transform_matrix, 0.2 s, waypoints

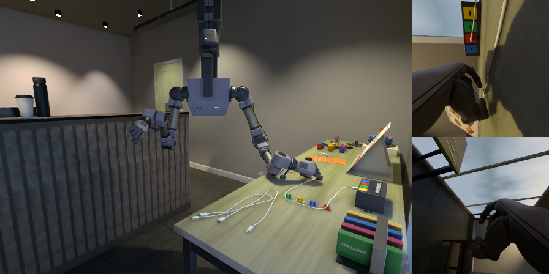R 509 -346 1030, 46 -50 -73, 84 51 18, 16, tips 16 25 108, 23 68 109, 5 44 74, -11 40 66, -27 38 59. L 363 612 831, -49 64 -59, -67 -71 -22, 13, tips 16 -27 108, 23 -66 110, 5 -44 74, -11 -40 66, -27 -38 60. Base. Camera 1507 154 1239, -98 -12 -16, -12 99 0
right matrix: -0.285 0.840 0.461 0.509 0.698 0.511 -0.501 -0.346 -0.657 0.179 -0.732 1.030; gripper: 0.016; thumb: 0.016 0.025 0.108; index: 0.023 0.068 0.109; middle: 0.005 0.044 0.074; ring: -0.011 0.040 0.066; little: -0.027 0.038 0.059
left matrix: 0.559 -0.668 -0.491 0.363 -0.286 -0.711 0.643 0.612 -0.778 -0.219 -0.588 0.831; gripper: 0.013; thumb: 0.016 -0.027 0.108; index: 0.023 -0.066 0.110; middle: 0.005 -0.044 0.074; ring: -0.011 -0.040 0.066; little: -0.027 -0.038 0.060
base: 0.000 0.000 0.000

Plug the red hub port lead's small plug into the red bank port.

right matrix: -0.285 0.840 0.461 0.509 0.698 0.511 -0.501 -0.346 -0.657 0.180 -0.733 1.030; gripper: 0.015; thumb: 0.015 0.025 0.108; index: 0.023 0.068 0.110; middle: 0.005 0.043 0.075; little: -0.027 0.038 0.060
left matrix: 0.562 -0.664 -0.494 0.364 -0.283 -0.715 0.640 0.612 -0.778 -0.220 -0.589 0.826; ring: -0.012 -0.040 0.066
